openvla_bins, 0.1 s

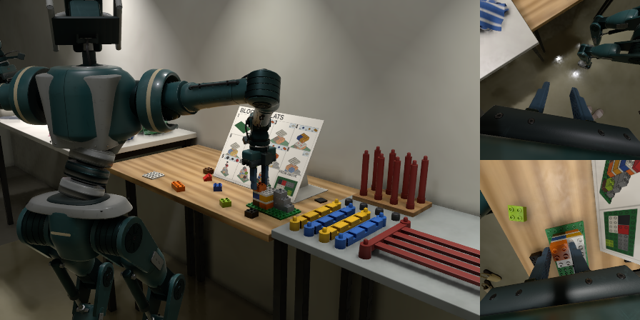R 63 80 1550, 1 96 28, 75 -19 63, 36. L -844 -235 1783, 35 90 25, -4 28 -96, 40. Base. Camera 584, -1 -96 -28

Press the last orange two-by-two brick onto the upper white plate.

128 128 128 128 128 128 94 128 128 128 128 128 128 94 128 128 128
